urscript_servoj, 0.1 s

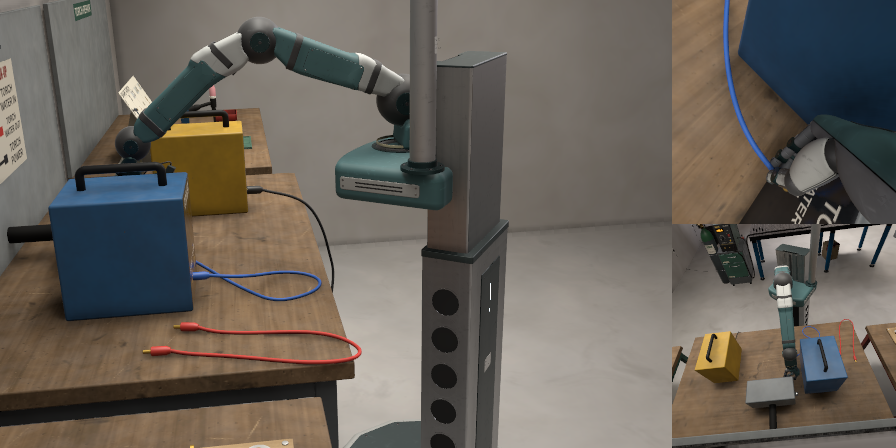R joints -35 59 73 35 -86, 600 337 912, 46 -41 -79, -30 76 -57, 6, tips 17 34 125, 22 52 126, 5 58 125. Torso joints 728. Base. Camera -631 1585 1507, 46 -83 -32, -88 -47 -3
servoj([-0.6092, 1.0319, 1.2710, 0.6107, -1.5047])
rq_move(239)
set_thumb([0.017, 0.034, 0.125])
set_index([0.022, 0.052, 0.126])
set_middle([0.005, 0.058, 0.125])
set_torso([0.728])
set_base([0.000, 0.000, 0.0000])

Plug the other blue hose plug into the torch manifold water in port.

servoj([-0.6088, 1.0322, 1.2717, 0.6100, -1.5072])
rq_move(217)
set_thumb([0.015, 0.027, 0.124])
set_index([0.021, 0.061, 0.125])
set_middle([0.004, 0.067, 0.126])
set_base([0.000, 0.000, -0.0005])
